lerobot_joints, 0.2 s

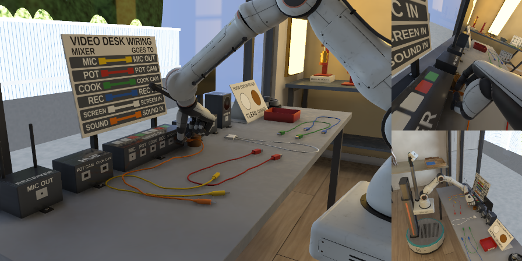R joints -5 38 90 137 -59 -34, 771 -92 29, 30 -5 -95, 13 -99 9, 0, tips 23 53 154, 27 78 158, 9 64 89, -14 61 79, -32 59 72. Torso joints 394. Base. Camera -46 769 372, 65 -72 -25, -74 -67 0
{"j1.pos": -4.7, "j2.pos": 37.9, "j3.pos": 89.6, "j4.pos": 137.0, "j5.pos": -58.6, "j6.pos": -33.8, "grip.pos": 0, "thumb_x.pos": 22.8, "thumb_y.pos": 53.1, "thumb_z.pos": 154.1, "index_x.pos": 27.1, "index_y.pos": 77.7, "index_z.pos": 158.0, "middle_x.pos": 9.5, "middle_y.pos": 64.3, "middle_z.pos": 88.7, "ring_x.pos": -14.3, "ring_y.pos": 61.0, "ring_z.pos": 79.5, "little_x.pos": -31.5, "little_y.pos": 59.2, "little_z.pos": 71.9, "t1.pos": 394.1, "forward.pos": 0.0, "left.pos": 0.0, "turn_left.pos": 0.0}

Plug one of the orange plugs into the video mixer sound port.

{"j1.pos": -4.7, "j2.pos": 38.1, "j3.pos": 89.4, "j4.pos": 137.1, "j5.pos": -58.6, "j6.pos": -33.9, "grip.pos": 0, "thumb_x.pos": 30.2, "thumb_y.pos": 73.2, "thumb_z.pos": 144.0, "index_x.pos": 29.7, "index_y.pos": 58.5, "index_z.pos": 145.7, "middle_x.pos": 9.5, "middle_y.pos": 64.3, "middle_z.pos": 88.8, "ring_x.pos": -14.4, "ring_y.pos": 61.0, "ring_z.pos": 79.5, "little_x.pos": -30.4, "little_y.pos": 59.6, "little_z.pos": 71.5, "t1.pos": 394.0, "forward.pos": -0.1, "left.pos": 0.0, "turn_left.pos": 0.0}
